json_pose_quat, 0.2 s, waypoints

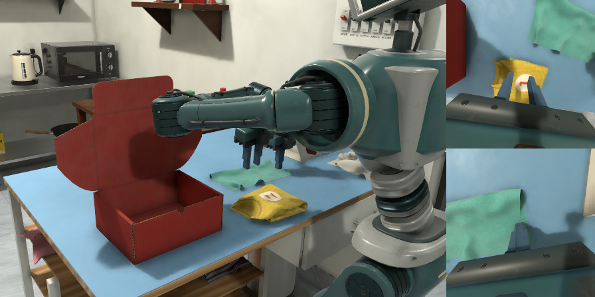R 515 -182 16, 0 1 -100, -1 -100 -1, 0. L 375 91 134, 14 -8 -99, 0 -100 8, 30. Base. Camera -428 869 570, 72 -60 -33, -63 -78 3
{"right": {"position": [0.515, -0.182, 0.016], "rotation": [0.007, -1.000, 0.003, -0.002], "gripper": 0.000}, "left": {"position": [0.375, 0.091, 0.134], "rotation": [0.041, 0.997, 0.003, 0.070], "gripper": 0.030}, "base": [0.000, 0.000, 0.000]}

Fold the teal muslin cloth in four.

{"right": {"position": [0.515, -0.185, 0.020], "rotation": [0.019, -1.000, 0.003, -0.004]}, "left": {"position": [0.376, 0.091, 0.134], "rotation": [0.038, 0.997, 0.003, 0.070]}}
